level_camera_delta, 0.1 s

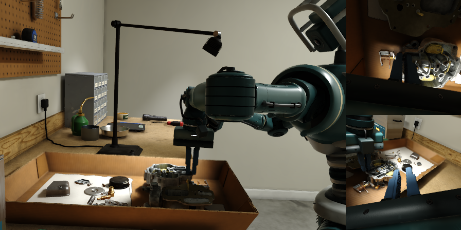R 68 192 1009, -71 21 -67, -69 -42 59, 12. L 70 289 839, 0 100 0, -100 0 6, 6. Camera 368, 1 16 99, 100 -6 0

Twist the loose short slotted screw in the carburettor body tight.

R500500500 L500500500500555500497
